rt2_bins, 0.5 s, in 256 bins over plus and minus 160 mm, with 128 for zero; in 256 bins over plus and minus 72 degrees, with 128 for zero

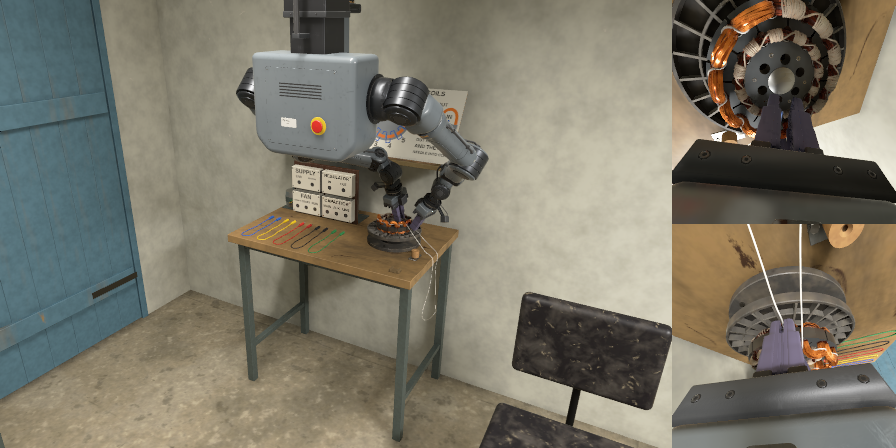R 550 -97 95, 10 50 -86, -98 20 0, 3. L 561 -26 116, 32 -8 -94, 91 -26 33, 14. Base. Camera -1244 -782 869, 80 47 -37, 50 -86 0

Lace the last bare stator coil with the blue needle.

0 129 132 129 128 128 128 255 129 127 124 128 128 128 218 128 128 128
